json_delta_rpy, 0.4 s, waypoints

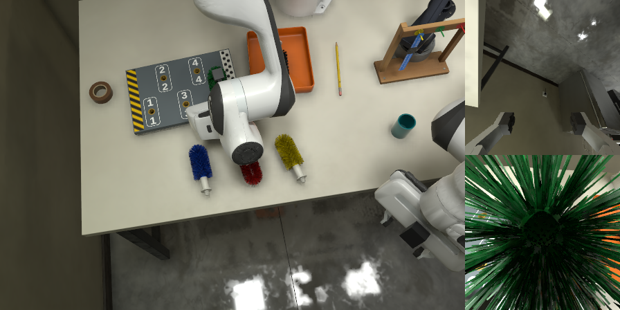R 482 -283 51, -42 -73 -54, -87 50 0, 17. L 516 263 170, 40 -9 -91, 10 99 -5, 70. Camera 826 150 1013, -23 -29 -93, -68 73 -6

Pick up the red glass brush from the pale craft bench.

{"right": {"position": {"x": 1.6, "y": -1.8, "z": 0.0}, "rotation": {"roll": 0.3, "pitch": 0.0, "yaw": -11.6}, "grip": 0.17}, "left": {"position": {"x": 0.1, "y": 0.2, "z": 0.0}}}
